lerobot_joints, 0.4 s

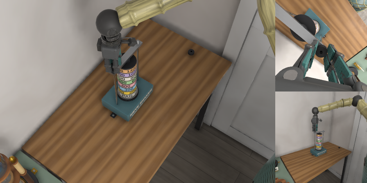R joints 139 37 37 96 -53 -72 -155, 772 -286 359, 0 -1 -100, -16 99 -1, 27. Torso joints 610. Camera 444 425 1458, 16 -49 -86, -95 -32 0
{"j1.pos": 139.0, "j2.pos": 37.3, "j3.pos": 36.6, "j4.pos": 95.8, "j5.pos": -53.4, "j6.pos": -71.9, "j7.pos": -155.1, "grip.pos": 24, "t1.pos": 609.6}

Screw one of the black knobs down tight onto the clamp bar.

{"j1.pos": 138.4, "j2.pos": 37.3, "j3.pos": 36.3, "j4.pos": 96.1, "j5.pos": -53.7, "j6.pos": -71.2, "j7.pos": -155.0, "grip.pos": 16, "t1.pos": 609.2}
